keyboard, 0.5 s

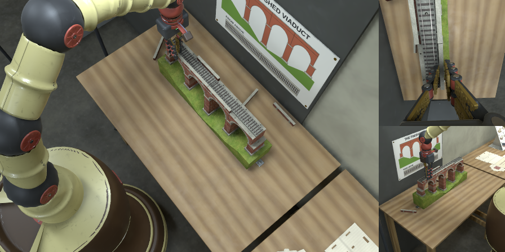R -74 1067 719, 1 100 0, -78 0 -62, 12. Base. Camera 1298, -2 93 38, 100 3 0

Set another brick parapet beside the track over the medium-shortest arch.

> a1 r6 w2 z6
